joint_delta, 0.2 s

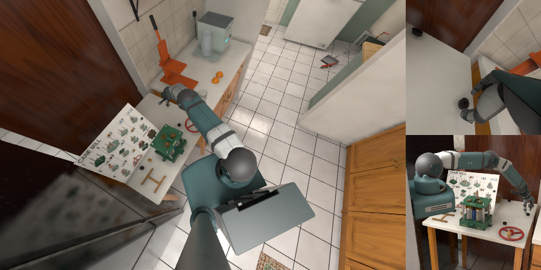R joints -12 87 45 10 0, 785 171 46, 1 0 -100, 98 21 1, 25, tips 15 19 124, 16 75 126, 6 43 74. Torso joints 858. Base. Camera -1 151 929, 41 -15 -90, -35 -94 0

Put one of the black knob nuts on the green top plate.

R501511480503499501t500500500i500500500m500500500 B500500500
